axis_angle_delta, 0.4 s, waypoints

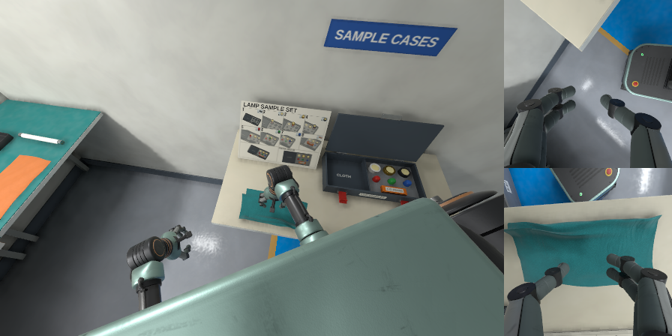R 399 -224 76, -1 0 -100, 51 86 0, 54, tips 0 -36 145, 12 35 147, -12 35 147. L 370 154 102, 29 -22 -93, -95 -13 -27, 36, tips 0 27 145, 12 -26 147, -12 -26 147. Base. Head -20 57. Camera 117 -24 887, 51 -19 -84, -34 -94 0

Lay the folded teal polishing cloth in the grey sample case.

right position: -0.3 -0.4 -5.7; rotation: 0.02 -0.41 -0.91 1.6; gripper: 5.4; thumb: 0.0 0.0 0.0; index: 0.0 0.0 0.0; middle: 0.0 0.0 0.0
left position: 0.0 0.0 0.0; gripper: 3.6; thumb: 0.0 0.0 0.0; index: 0.0 0.0 0.0; middle: 0.0 0.0 0.0
base: 0.0 0.0 0.0
